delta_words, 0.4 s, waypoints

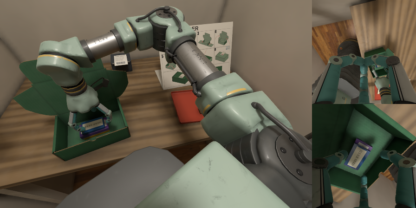R -226 407 282, 0 100 1, 38 1 -92, 85, tips 0 -50 147, 43 25 146, -44 25 147. L -479 187 149, 0 100 0, -55 1 84, 0, tips 0 8 133, 7 -4 133, -6 -4 133. Base. Head -36 49. Camera 1303, 0 75 66, 100 0 0

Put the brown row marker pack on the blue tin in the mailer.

R right 106 up 27 away 22 tipaway 0 close 12t500506500i495496500m506497500 L right 1 up 1 tipaway 0t500497499i496502497m503502497 B499500500 E500500
